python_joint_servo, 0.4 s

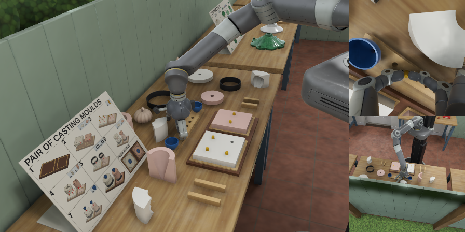R joints 10 90 54 79 -100 64 73, 612 250 841, 0 0 -100, 92 -40 0, 8, tips 0 -18 157, 30 120 161, 0 13 159, -30 119 161. Torso joints 978. Base. Camera -278 832 1619, 71 -45 -54, -57 -82 -7
arm.servo_j([0.170, 1.574, 0.947, 1.376, -1.744, 1.123, 1.275])
arm.gripper.move(0.008)
arm.move_thumb(0.000, -0.018, 0.157)
arm.move_index(0.030, 0.120, 0.161)
arm.move_middle(0.000, 0.013, 0.159)
arm.move_ring(-0.030, 0.119, 0.161)
torso.move(0.978)
base.move(0.000, 0.000, 0.000)

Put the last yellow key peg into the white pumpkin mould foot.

arm.servo_j([0.186, 1.540, 0.952, 1.421, -1.738, 1.131, 1.314])
arm.gripper.move(0.000)
arm.move_thumb(0.000, -0.015, 0.155)
arm.move_index(0.030, 0.107, 0.170)
arm.move_middle(0.000, 0.007, 0.156)
arm.move_ring(-0.030, 0.107, 0.170)
